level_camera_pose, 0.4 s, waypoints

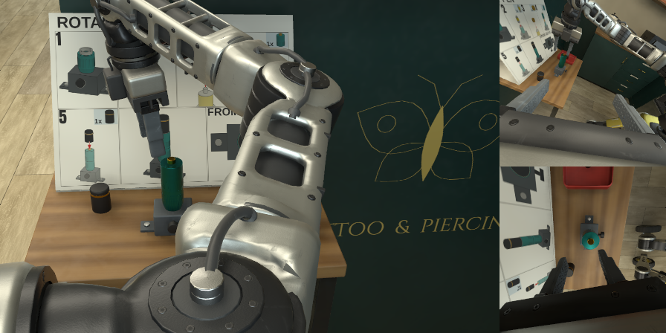R -125 378 675, 11 99 4, 38 0 -93, 52. L -425 257 507, 92 34 17, 25 -19 -95, 110. Camera 533, 2 53 85, 100 -5 0
R469594419511599504538500407052 L394564377592534517525481405110

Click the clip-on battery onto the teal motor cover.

R462597421514597517577500436052
